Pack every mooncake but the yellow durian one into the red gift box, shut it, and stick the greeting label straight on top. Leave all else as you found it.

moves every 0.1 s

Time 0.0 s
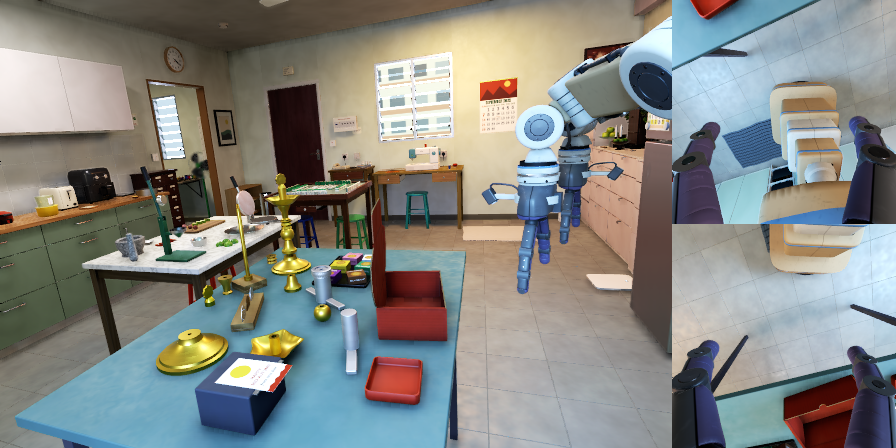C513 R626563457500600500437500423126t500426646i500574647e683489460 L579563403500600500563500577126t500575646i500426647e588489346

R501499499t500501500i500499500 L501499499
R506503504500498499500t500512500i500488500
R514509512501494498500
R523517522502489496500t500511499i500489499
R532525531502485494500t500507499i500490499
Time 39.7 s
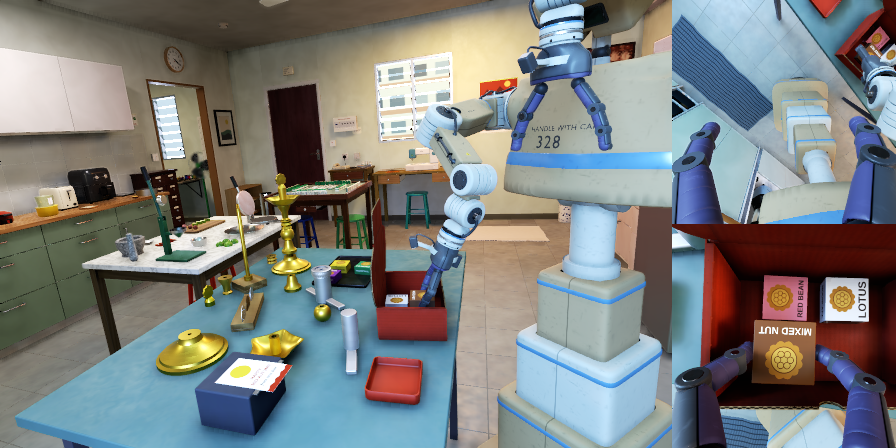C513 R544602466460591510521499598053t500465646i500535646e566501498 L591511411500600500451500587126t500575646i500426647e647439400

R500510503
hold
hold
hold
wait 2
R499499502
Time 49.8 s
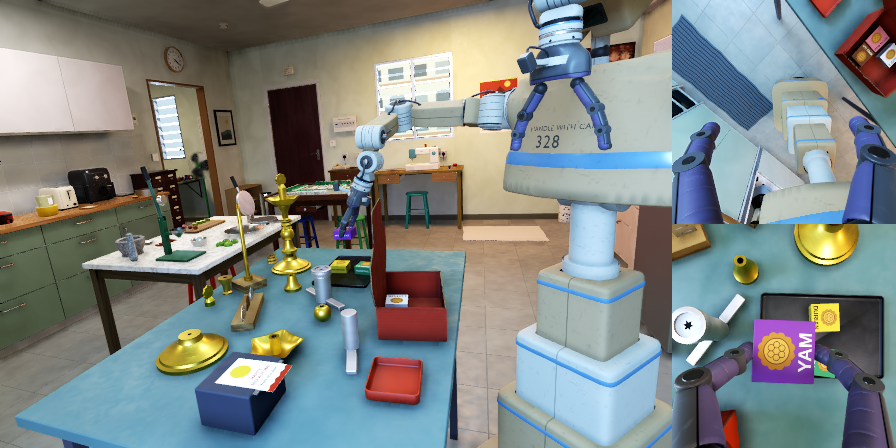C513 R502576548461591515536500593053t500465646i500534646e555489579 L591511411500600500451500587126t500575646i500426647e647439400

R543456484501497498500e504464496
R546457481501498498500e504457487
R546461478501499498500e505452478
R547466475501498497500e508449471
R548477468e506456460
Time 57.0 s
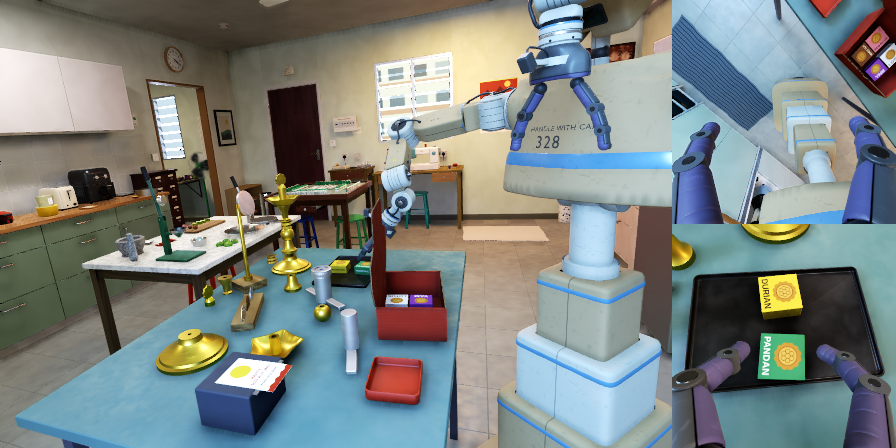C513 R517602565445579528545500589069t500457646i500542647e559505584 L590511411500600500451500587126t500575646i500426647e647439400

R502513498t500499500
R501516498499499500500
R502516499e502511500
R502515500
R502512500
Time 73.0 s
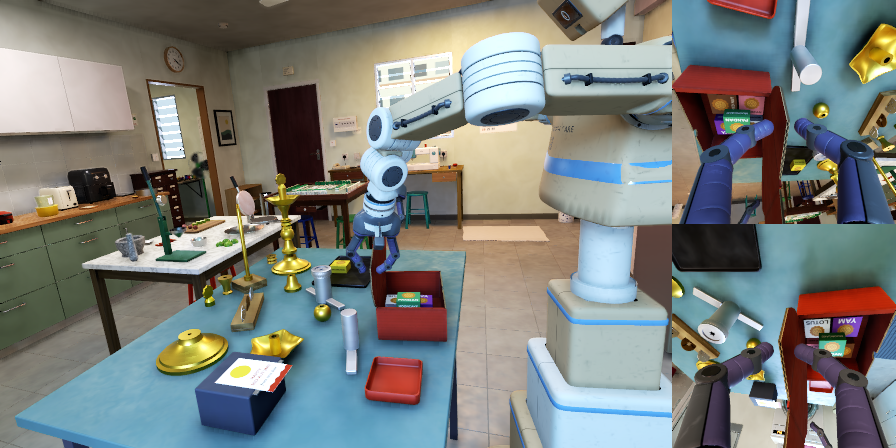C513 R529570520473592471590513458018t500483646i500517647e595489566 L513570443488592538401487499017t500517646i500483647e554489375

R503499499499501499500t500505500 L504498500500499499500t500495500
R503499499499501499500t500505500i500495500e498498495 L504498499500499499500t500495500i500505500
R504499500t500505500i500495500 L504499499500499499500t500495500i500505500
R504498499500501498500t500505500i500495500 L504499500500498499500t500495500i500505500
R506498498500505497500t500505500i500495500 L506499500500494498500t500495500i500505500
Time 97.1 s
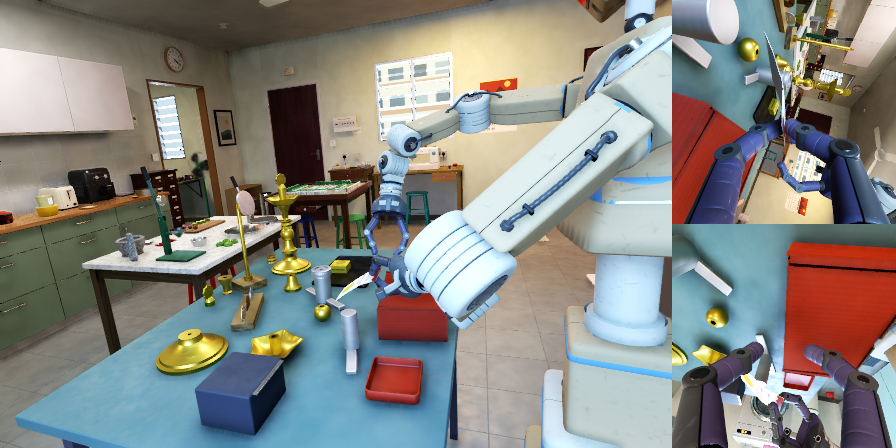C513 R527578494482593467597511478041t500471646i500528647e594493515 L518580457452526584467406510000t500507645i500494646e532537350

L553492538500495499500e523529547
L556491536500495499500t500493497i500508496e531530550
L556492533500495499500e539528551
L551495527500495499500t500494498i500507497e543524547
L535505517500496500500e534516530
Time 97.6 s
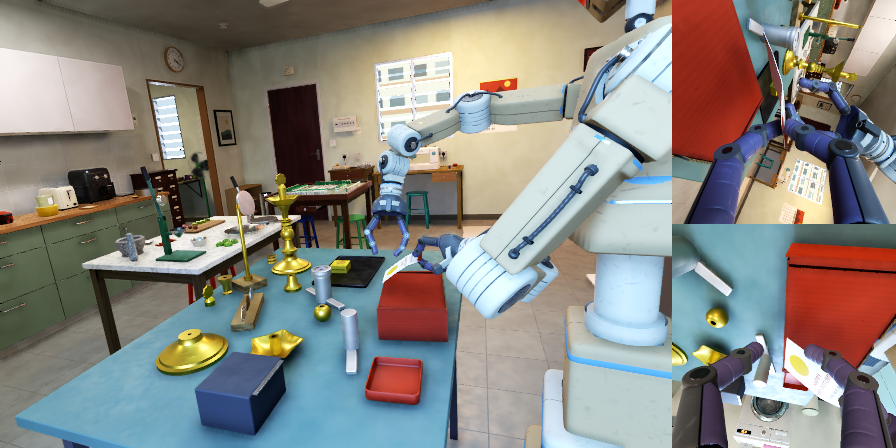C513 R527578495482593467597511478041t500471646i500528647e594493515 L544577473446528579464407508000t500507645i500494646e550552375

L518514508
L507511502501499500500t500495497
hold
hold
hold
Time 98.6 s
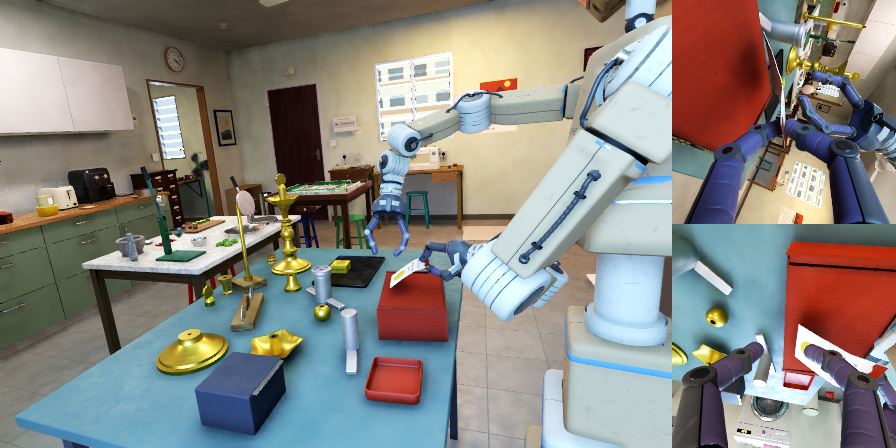C513 R527578494482593467597511478041t500471646i500528647e594493515 L548582475444527578464407506000t500507645i500494646e556555378

hold
hold
hold
R501503489 L501503499
R499507479 L502507499
R497510473500500501500 L502510499500501500500
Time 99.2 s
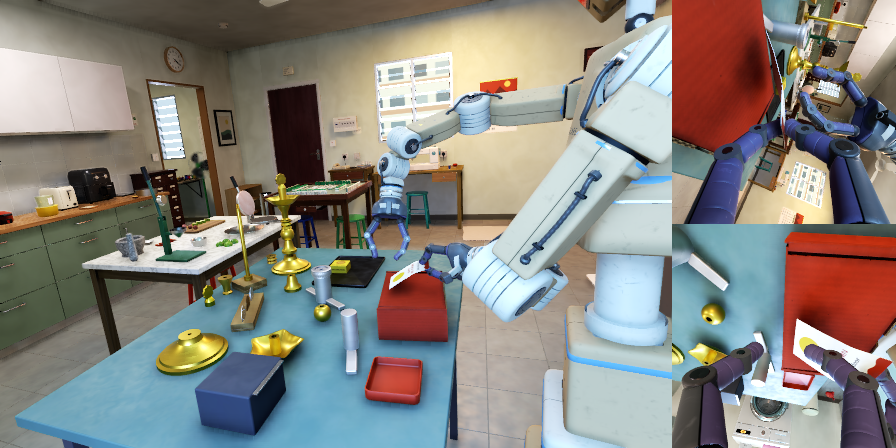C513 R526580490482593467597511478041t500471646i500528647e593495513 L548583475444527578464407506000t500507645i500494646e557556377

R496512471 L502512499
R499517478 L502512499
R503520490 L503510499
R504519498 L504507499
R504515499 L503505499
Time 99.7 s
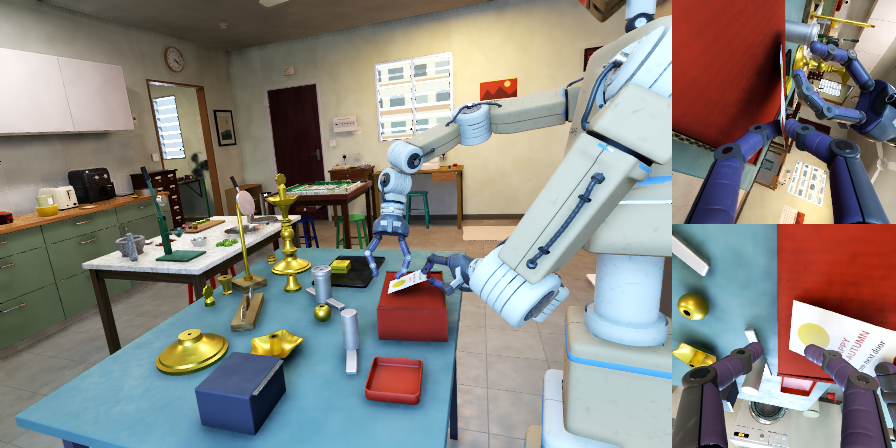C513 R525589482481593467597512478041t500471646i500528647e591502508 L549589475445527579464407506000t500507645i500494646e559557377

R502510499
R502508500
R502507500 L500499499
R502506500
R502503499
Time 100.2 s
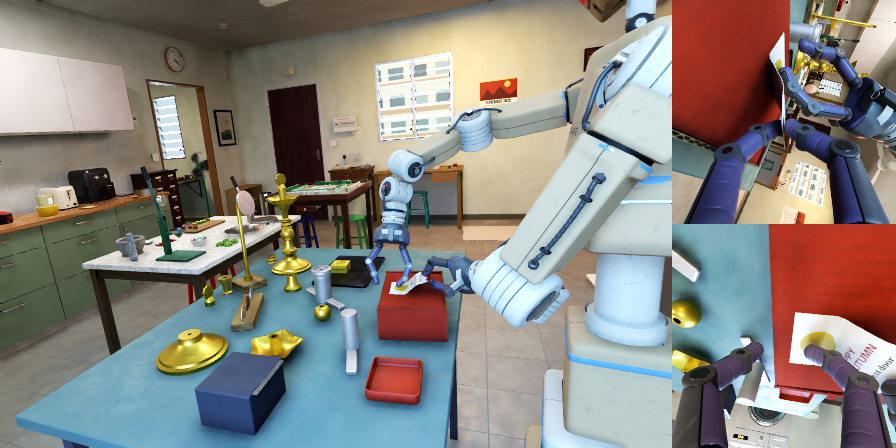C513 R525594481481592467597512478040t500471646i500528646e590505507 L549591474445527579464407507000t500507645i500494646e559557376

R501503499
hold
Ri500502501
Ri500502502 Lt500496498i500505498
Lt500499499i500502499
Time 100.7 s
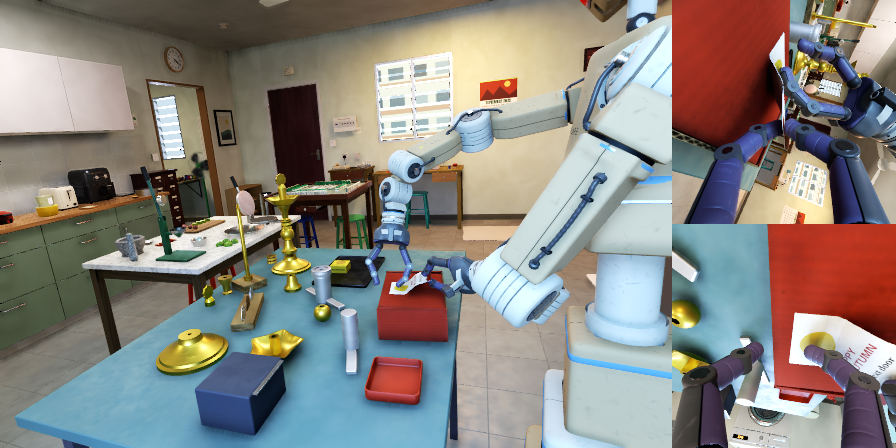C513 R525595481482592467597511478040t500471646i500528645e590505506 L549591474445527579464407507000t500507645i500494646e559557376

L500498500t500501500i500499500
Lt500503500i500497500
Lt500505500i500494500
Lt500507500i500490500
Ri500503502 Lt500506501i500489501
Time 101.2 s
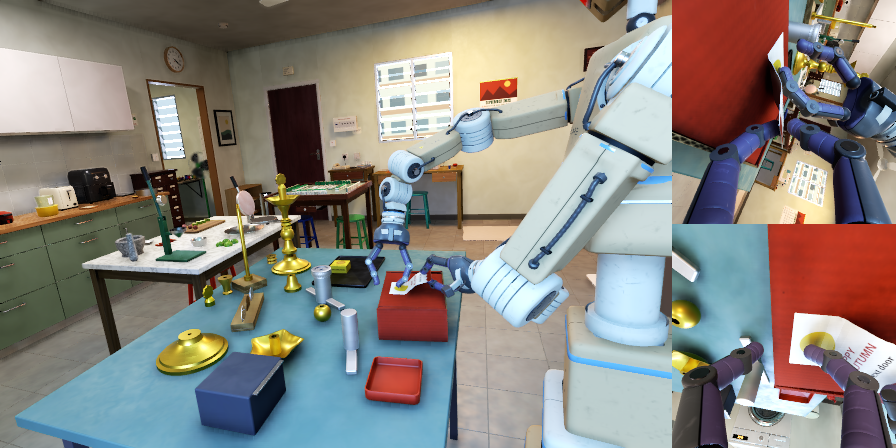C513 R525595481482593467597511478040t500471646i500528646e590505506 L549590475445527579464407506005t500513645i500491645e559557377

Li500489502
Li500490502
L501500499i500491501
L500498499i500491501
Ri500504503 L499497499499500498500
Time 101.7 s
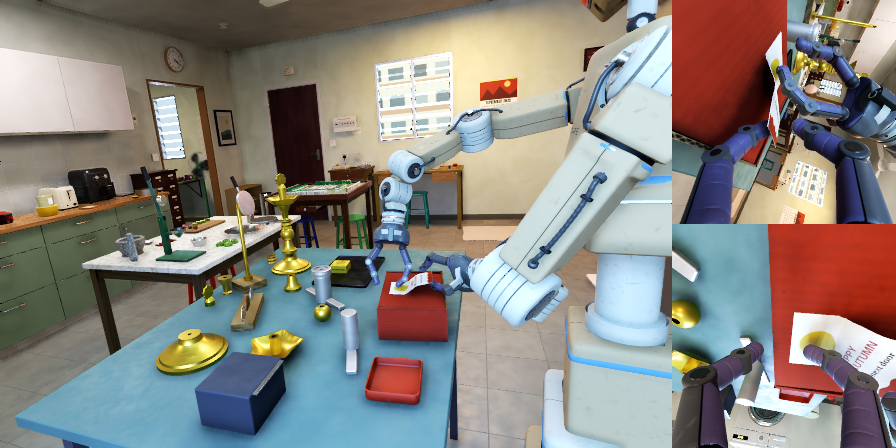C513 R525595481482592467597511478040t500471646i500527646e590505506 L549590475445528579463407507017t500516646i500483646e559557376

Ri500505503 L499497499499500495500
L499496500499500490500i500497501
L499496500497500486500i500500501
L500496500497500484500i500502501
Ri500506502 L500497500497500484500i500503500
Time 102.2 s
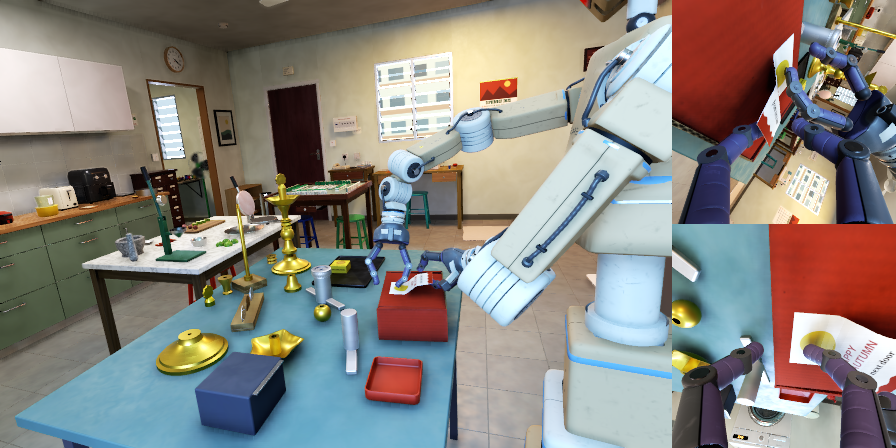C513 R525594482482593467597511478040t500471646i500527647e590505506 L548589475452542577445417511021t500516646i500479647e553554373

L500497500497501484500i500504500
L499497500497501484500i500503500
L500498500497500486500i500503500
L501499499497500489500i500502500
Ri500506501 L502499499498501493500i500502500
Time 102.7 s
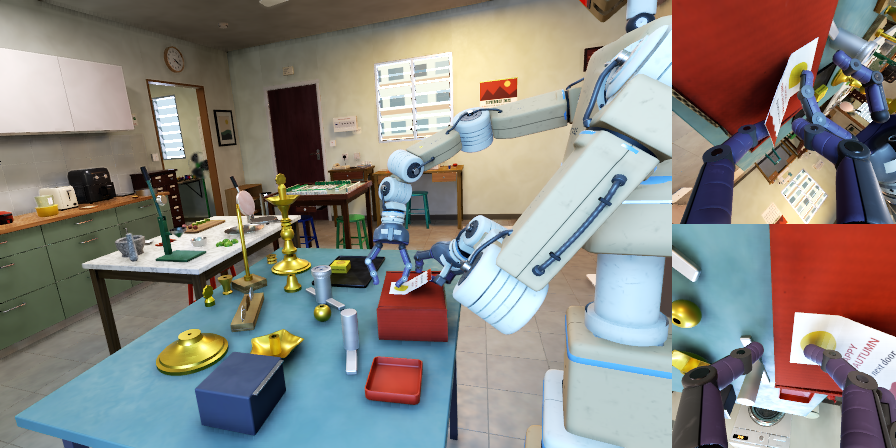C513 R525594482482593467597511478040t500471646i500528647e590505506 L548589475465558574425435515016t500516646i500483647e550554367

L503499499i500502499
L503498499500500499500
Ri500506502 L504498499
Ri500506502 L504497499
L504497499
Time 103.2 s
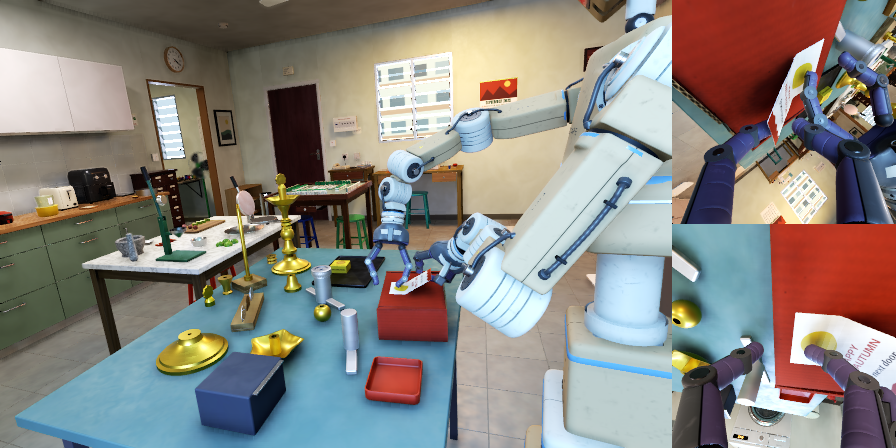C513 R525595481482592467597511478041t500471646i500528646e590505506 L548589475467559573423438516015t500516646i500485647e551555367

hold
L504498499i500500499
hold
hold
hold
Li500499500
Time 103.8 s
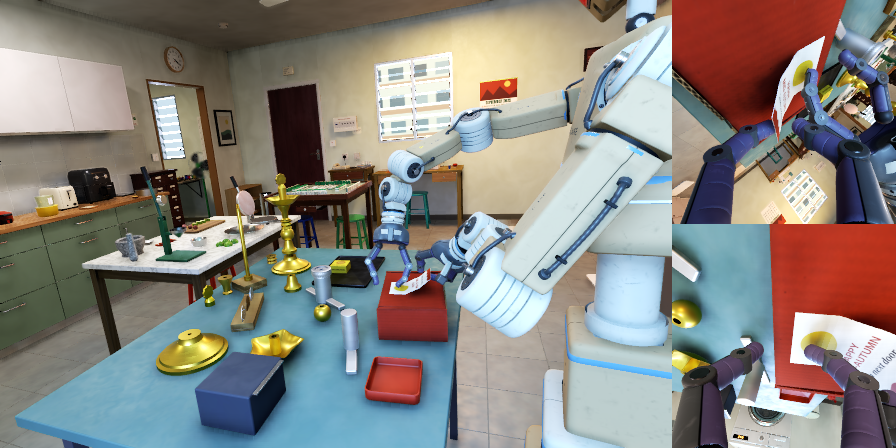C513 R525595481481593467597511477041t500471646i500528646e590505506 L549588474467559573423438516014t500516646i500485646e551555366

Ri500507503
hold
L501499500
Lt500505500i500495500
L505499499t500517500i500483500
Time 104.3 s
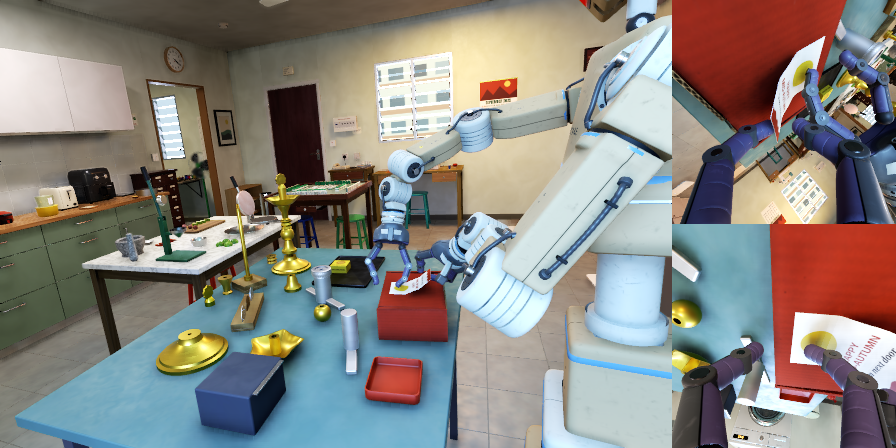C513 R525594482481592467597511477040t500471646i500528647e590505506 L549589474467559573423438516017t500517646i500483646e551555367

L510499497t500522500i500479500
L512498496
R503503499i500508502 L511497494501501501500
R506497499 L507494484503503502500t500502500i500496500
R510490498 L503490473505504504500
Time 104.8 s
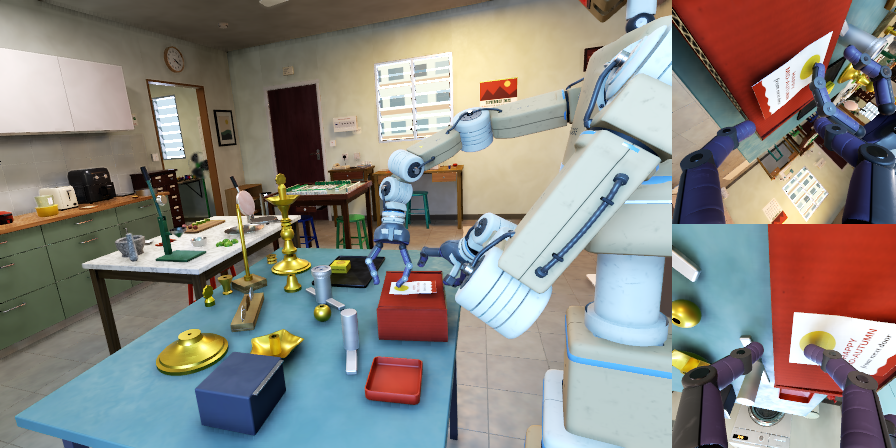C513 R526594482482593467597511478042t500471646i500530648e591504507 L554588470468558575425436516059t500539646i500463646e549554364

R519490495 L502487466506504505500
R529496494i500497499 L501486463506505505500
R524504495i500494498 L501486463507505505500
R513510497i500494498 L500486462507505506500
R505509499 L499486462507505506500e496485457
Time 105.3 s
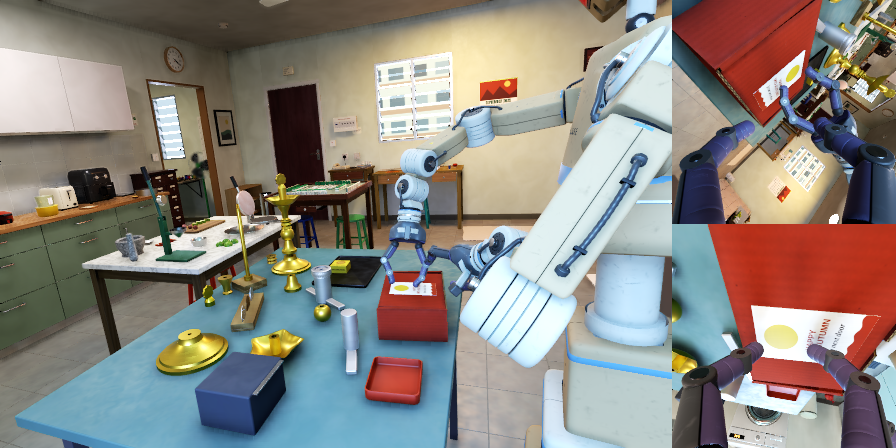C513 R535595479481593467597512477043t500471646i500530647e596504518 L553580451470545584432428515059t500538646i500462646e545550343

L500487463507505505500e496481458
R502496500 L500489469506504505500
R505489500i500499501 L500491477505503504500
R517489497 L501494486
R528496495 L502497495501501501500
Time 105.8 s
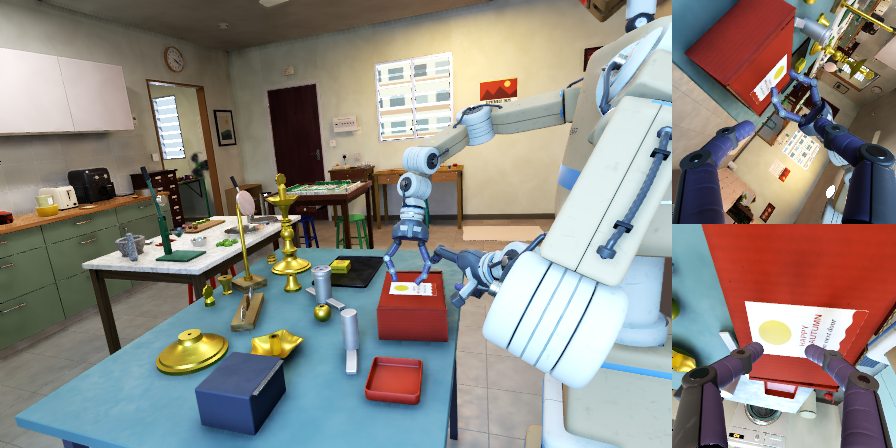C513 R538592478481593467597512477041t500471646i500529647e598502521 L552575436473535590438422512059t500538646i500462646e544542326

R524505496
R512511498
R505509499
R502504500
Ri500501500
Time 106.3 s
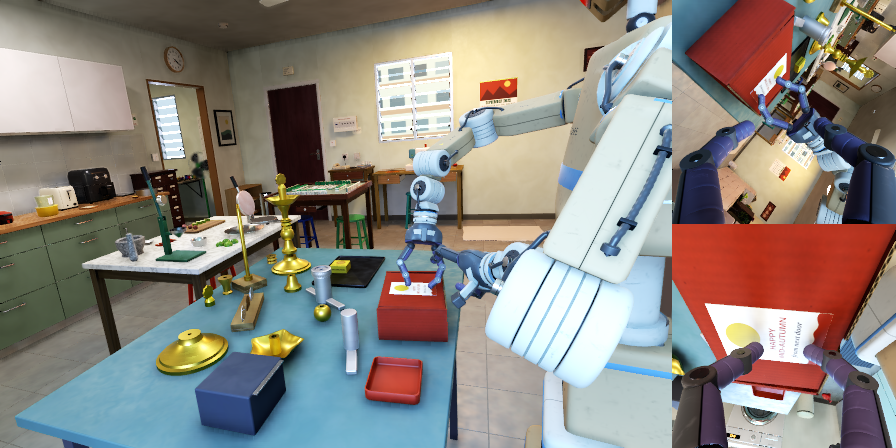C513 R545595477481592467597512478040t500471646i500527646e601504524 L552575436474535590438422512059t500538646i500462646e544542325

Ri500502501
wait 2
Ri500503502
hold
L502499502
hold
Ri500504502
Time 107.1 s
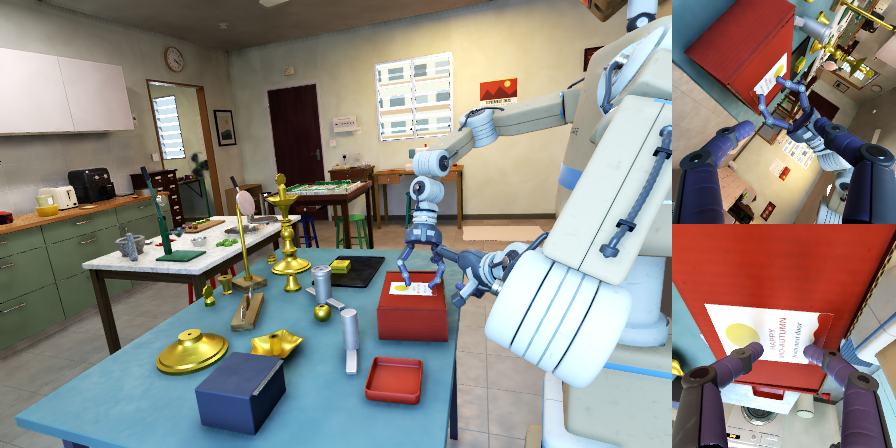C513 R545595477481592467597511477040t500471646i500527646e600504524 L552575437474535590438422512059t500538646i500462646e544542326

hold
hold
R499491501t500490500i500515502
R498478503i500517501
R498467511i500511500
R502463523i500501499
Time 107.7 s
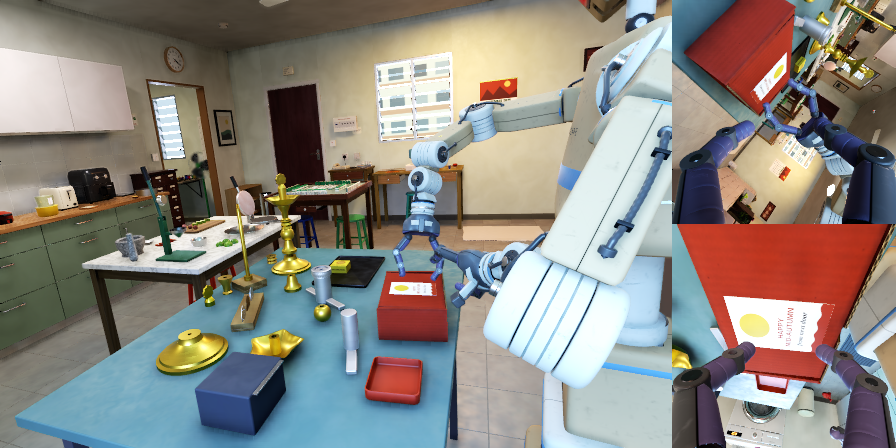C513 R544589478481593467597512477061t500463646i500540648e601499526 L552575437474535590438422512059t500538646i500462646e544542326

R507464536i500497499e516471520
R510468545500499500500i500496499e520474521
R509476540
R506484527
R504491514
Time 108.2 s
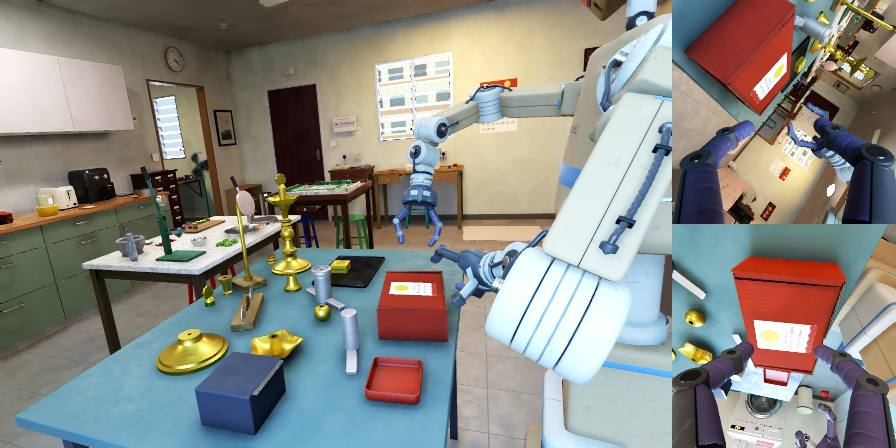C513 R548573498481592467597512478060t500461646i500538646e611488536 L552575437474535590438422512059t500538646i500462646e545542326

hold
hold
hold
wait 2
R501499500
R501499501
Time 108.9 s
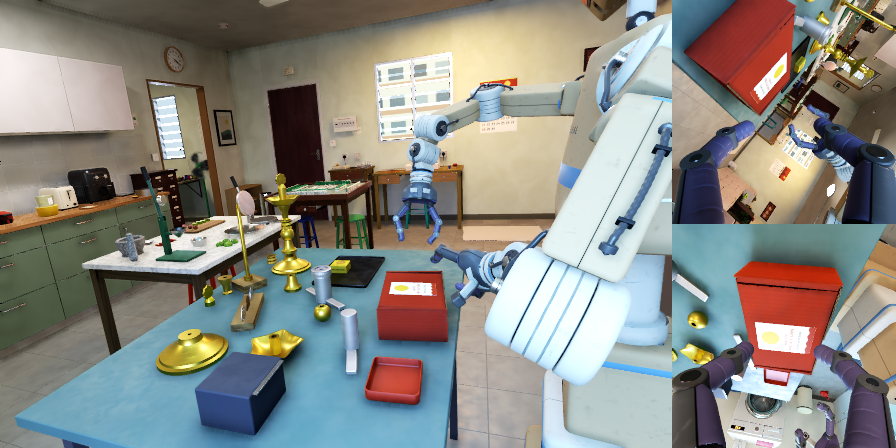C513 R548572499481593467597512478060t500461646i500538646e612488536 L552575437474535590438422512059t500538646i500462646e544542326

hold
R501499500
hold
hold
hold
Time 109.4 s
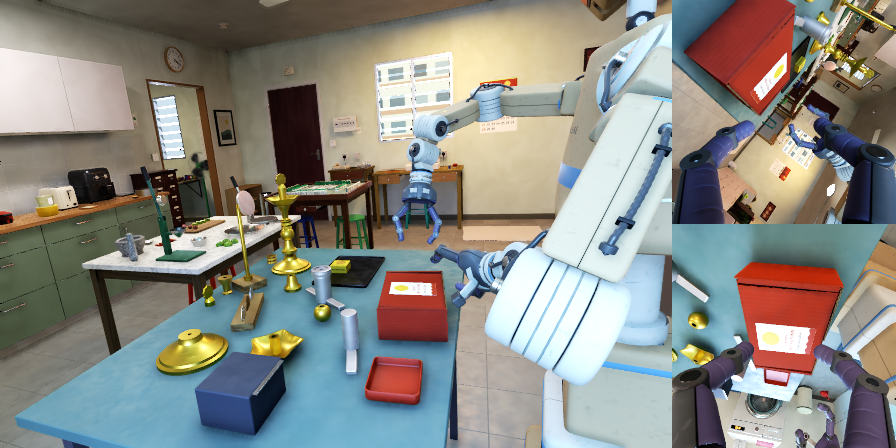C513 R548573500481593467597512478060t500461646i500538646e612488536 L552575437474535590438422512059t500538646i500462646e545542326

hold
hold
hold
hold
hold
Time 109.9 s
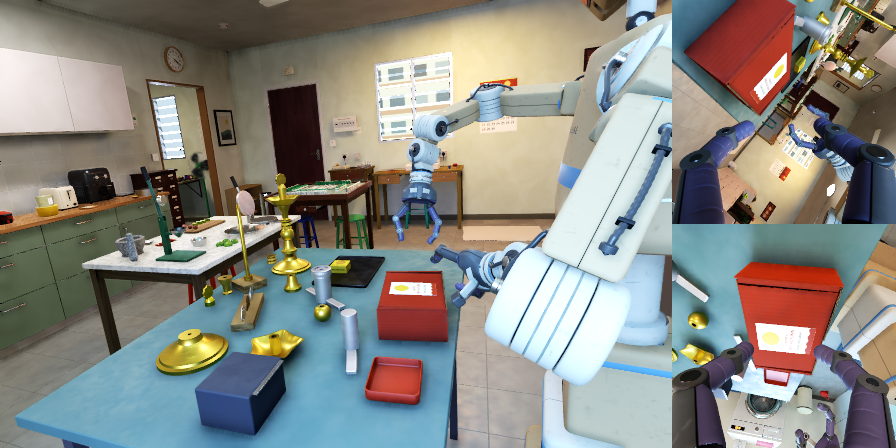C513 R548573499481593467597512478060t500461646i500538646e612488536 L552575437474535590438422512059t500538646i500462646e545542326

done
